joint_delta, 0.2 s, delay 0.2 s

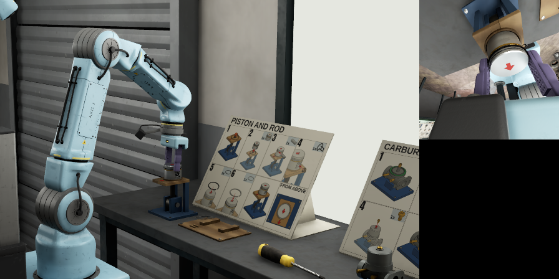R joints -4 10 7 114 -23 74 4, 431 64 142, -12 -3 -99, -22 -97 6, 51. Torso joints 441. Camera -718 -1497 563, 63 76 -18, 77 -64 1

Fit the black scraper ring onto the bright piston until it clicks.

R498499500496493507502515
